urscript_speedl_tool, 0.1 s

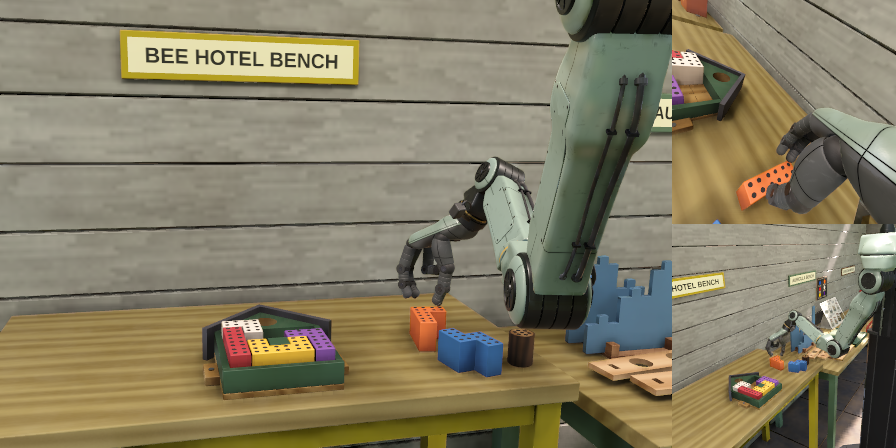R 178 358 1255, -9 99 -8, -67 0 74, 46, tips 20 24 149, 31 89 150, 8 88 150, -13 48 80. Base. Camera 460, 0 18 98, 100 -2 0

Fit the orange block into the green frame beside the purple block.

speedl(in_tool([0.002, 0.002, 0.006, 0.08, -0.02, -0.72]), a=5)
rq_move(154)
set_thumb([0.000, 0.000, 0.000])
set_index([0.000, 0.000, 0.000])
set_middle([0.000, 0.000, 0.000])
set_ring([0.000, 0.000, 0.000])
set_base([0.000, 0.000, 0.00])
